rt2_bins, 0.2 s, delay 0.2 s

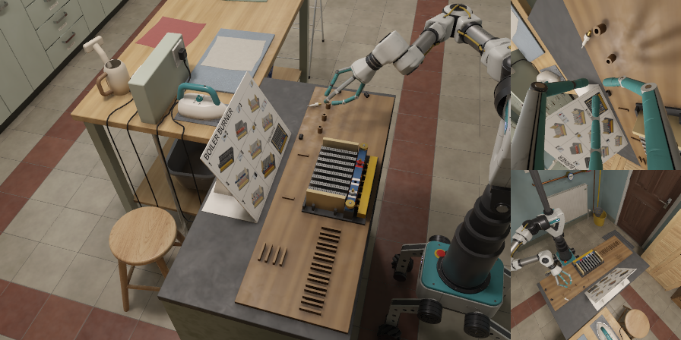R 609 -177 126, 63 13 -77, -54 78 -31, 30, tips 0 -22 199, 19 10 199, -19 11 199. Base. Camera 321 1094 1202, 29 -60 -74, -93 -36 -7

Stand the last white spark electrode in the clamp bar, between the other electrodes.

0 141 112 128 100 118 171 211 128 128 128 128 128 128 128 128 128 128 128 128
